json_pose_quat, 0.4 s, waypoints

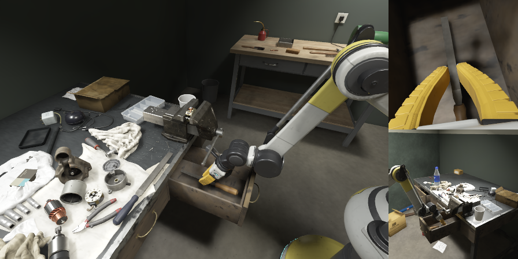R 368 578 686, 28 39 -88, 80 -59 0, 12. Camera -146 696 1390, 77 -11 -62, -15 -99 0
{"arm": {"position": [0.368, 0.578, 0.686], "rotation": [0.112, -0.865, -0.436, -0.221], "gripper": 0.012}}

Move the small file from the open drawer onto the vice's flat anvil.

{"arm": {"position": [0.349, 0.572, 0.732], "rotation": [0.156, -0.735, -0.605, -0.264], "gripper": 0.004}}
